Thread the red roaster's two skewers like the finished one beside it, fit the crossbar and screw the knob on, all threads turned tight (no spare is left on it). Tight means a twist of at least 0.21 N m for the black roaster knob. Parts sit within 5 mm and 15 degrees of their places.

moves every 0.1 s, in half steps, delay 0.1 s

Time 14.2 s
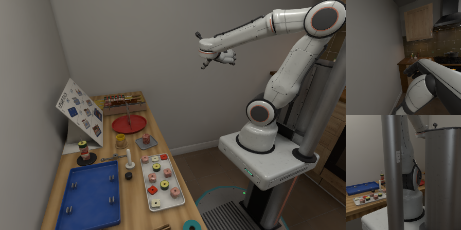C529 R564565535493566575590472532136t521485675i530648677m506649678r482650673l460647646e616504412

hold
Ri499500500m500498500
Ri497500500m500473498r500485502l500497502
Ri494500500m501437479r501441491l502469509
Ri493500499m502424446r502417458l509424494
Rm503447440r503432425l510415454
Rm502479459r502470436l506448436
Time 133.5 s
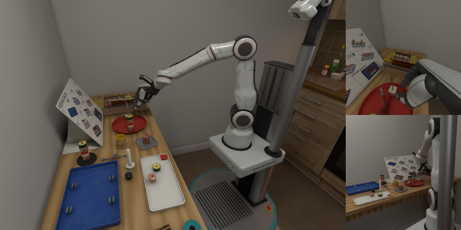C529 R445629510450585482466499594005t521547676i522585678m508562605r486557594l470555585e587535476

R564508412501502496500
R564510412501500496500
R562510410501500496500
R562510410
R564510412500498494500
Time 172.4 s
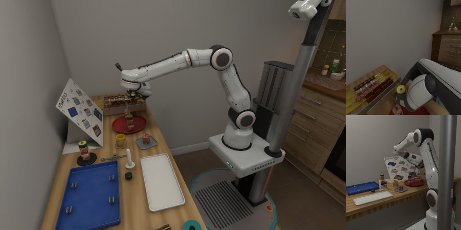C529 R440609513449572547568500573017t521540676i521592678m510564589r485561579l469559572e552546469

R470506500
R460510498
R460512498
R469512498
R483516501
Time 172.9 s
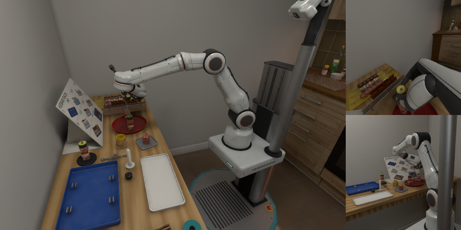C529 R430612513450572547568500573017t521540676i521592678m510564589r485561579l469559572e543552468

R496520502
R501530501
R503540500
R503554500
R503560500
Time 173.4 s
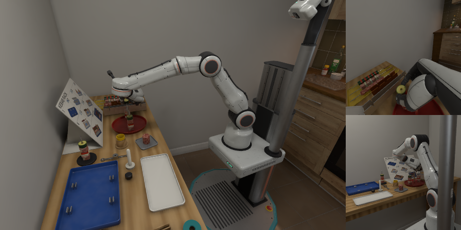C529 R429620513449572547568500573017t521540676i521592678m510564589r485561579l469559572e541553468

R503548500
R503526500
R503508500
hold
hold
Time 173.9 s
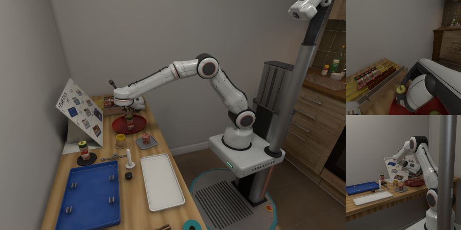C529 R429630513449572547568500573017t521540676i521592678m510564589r485561579l469559572e539555468

Rt500505499i501495499
Rt499500500i499500500
Rt500499500i500501500
Rt500499500i500502500
Rt500498500i500502500
Rt500497500i500502500
Rt500497500i500502500
Ri500502500m500499505r500498503l501498503
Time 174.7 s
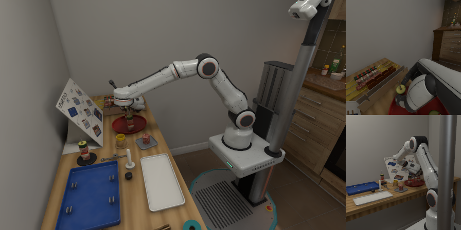C529 R429631513449572547568500573023t521536676i521596678m510564589r485561579l469559572e538555468

Rm500498510r500499505l500498505
Ri500501500m500497511r501496507l500497508
Rm499499508r501498508
Rm499500506r500500505l501500504
R501496499r499501505l501500502
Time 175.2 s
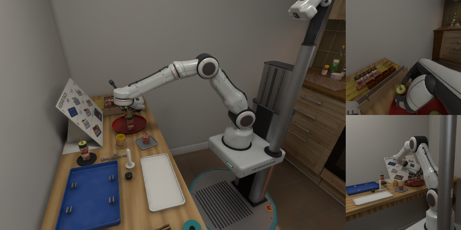C529 R429631513449572547568500573023t521535676i521599678m509561602r486557589l469556581e539555468

Rm500500503r500500503l501500502
R504494498r500500503l501500502
R506488497r500499502l501500502
R514474488m500501501
R528456476l500499501
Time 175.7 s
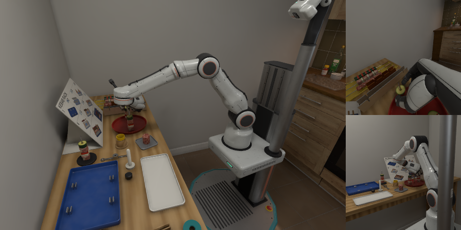C529 R429629512449572547568500573023t521535676i521599678m509561605r486557593l470556584e539554468

R533442468501498499500
R530432465500496497500
R522434468498494496500
R509442476498492496500
R501462487500494497500
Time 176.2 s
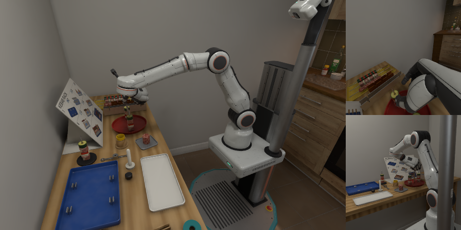C529 R436613504449573545565499576024t521535676i521599678m509562605r486557594l469555584e549548466

R501484496501498499500
hold
hold
hold
Rt500498500i500502500m500500501
Rt500488502i501515502m499501516
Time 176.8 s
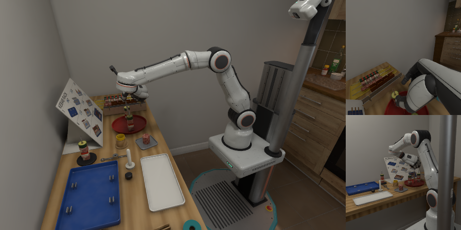C529 R436609502449574544564498577024t521535676i521599678m509562605r486557594l469555584e550547466

Rt500471503i504530503m498513545
Rt500460500i509540500m497551565
Rt501468498m498579552
Rt500478496i508518496m502563523
Rm503534502
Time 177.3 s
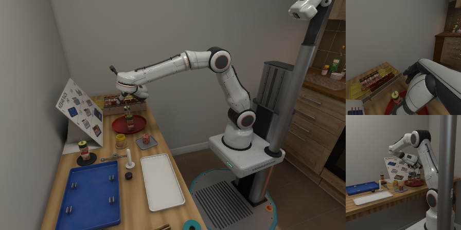C529 R436610502449574544564498577120t521492677i530641679m506626678r486557594l469555584e550547466

Rm502515499
hold
Rt500502501i500498501m500496501
R503498491499496499500t500507501i500492501m500488500
R502496477498490496500t500512501i500488501m500488500
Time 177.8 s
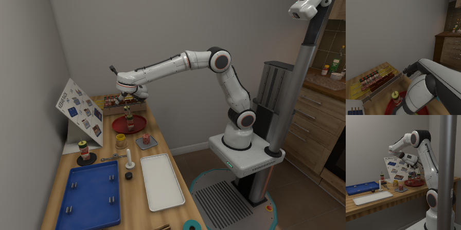C529 R436610502448574543563498578135t521487676i534644678m509641678r486557594l469555584e550547466

R503492453497482492500t500513501i500489500m500489500
R503490435495474487500i500490500m500488500
R503490423494468486500i500490500m500488500
R502490422494466486500t500503498i500489500m500488500
R502490419494466486500t500508500i500490500m500488500
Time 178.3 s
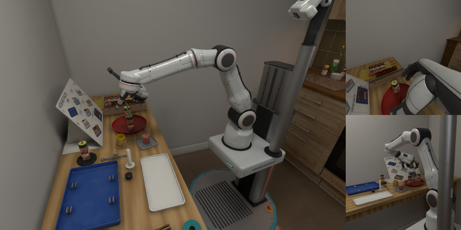C529 R436608485448580529544496590104t521501677i534627678m509624678r486557594l469555584e555545464

R502490419495466485500t500511500i500489500m500488500
R500490418494466486500t500511500i500489500m500488500
R500492421492466485500t500509500i500489500m500488500
R499500422492466485500t500510500i500488500m500488500
R499506428495466485500t500510500i500487500m500488500
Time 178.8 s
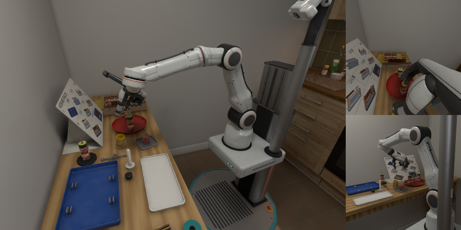C529 R436607462455589510513496599070t521516677i534610678m508604678r486557594l469555584e560543461

R499518434497466486500t500510500i500487500m500495500
R499528436497466486500t500511500i500494500m500495500
R499540442498466484500t500511500i500495500
R498550449500466486500t500512500
R499556458501468487500t500502499i500496499m500498499
